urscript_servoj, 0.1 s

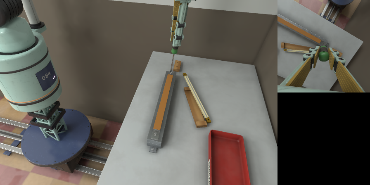R joints -8 31 103 0 46 -13, 767 103 224, 0 0 -100, -36 93 0, 32. Torso joints 147. Camera 815 -641 600, -20 70 -68, 96 27 -1
servoj([-0.1404, 0.5463, 1.7933, -0.0031, 0.8042, -0.2211])
rq_move(209)
set_torso([0.147])

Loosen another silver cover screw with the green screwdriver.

servoj([-0.1387, 0.5480, 1.7902, -0.0013, 0.8062, 0.1479])
rq_move(255)
